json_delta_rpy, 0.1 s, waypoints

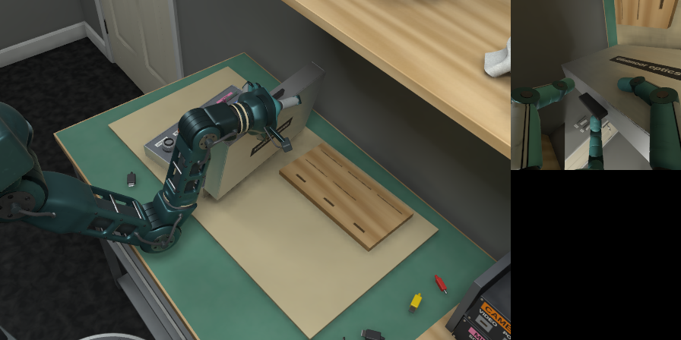R 605 -180 1127, 85 13 -51, -40 79 -46, 68, tips 0 -42 153, 37 22 153, -37 21 153. Base. Camera -150 -642 1900, 55 37 -75, 58 -82 1

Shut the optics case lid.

{"arm": {"position": {"x": 5.0, "y": 41.8, "z": 11.3}, "rotation": {"roll": -10.9, "pitch": 1.3, "yaw": -0.2}, "thumb": {"thumb_x": 0.0, "thumb_y": -0.1, "thumb_z": 0.0}, "index": {"index_x": -0.5, "index_y": -0.2, "index_z": -0.1}, "middle": {"middle_x": -0.1, "middle_y": 0.1, "middle_z": -0.1}}, "base": {"forward": -0.3, "left": 0.0, "turn_left": 0.1}}
